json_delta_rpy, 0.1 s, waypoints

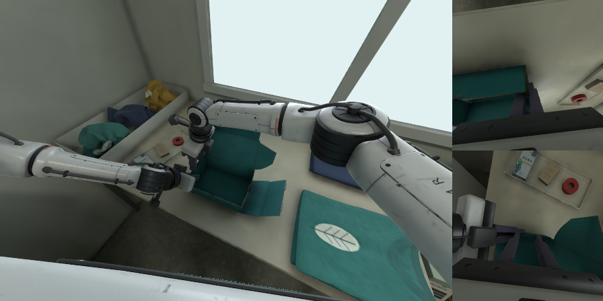R 488 167 98, 6 23 -97, 96 -29 0, 43. L 465 179 30, 55 -16 -82, 28 96 0, 9. Base. Head 7 49. Camera 146 9 579, 66 8 -75, 12 -99 0

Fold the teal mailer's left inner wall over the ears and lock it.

{"right": {"position": {"x": 0.9, "y": 1.6, "z": -27.6}, "rotation": {"roll": 0.3, "pitch": -0.4, "yaw": -0.2}, "grip": 0.30}, "left": {"position": {"x": 2.0, "y": 0.3, "z": -14.0}, "rotation": {"roll": 0.1, "pitch": 0.3, "yaw": -0.1}, "grip": 0.05}, "head": {"pan": 0.0, "tilt": -0.1}}
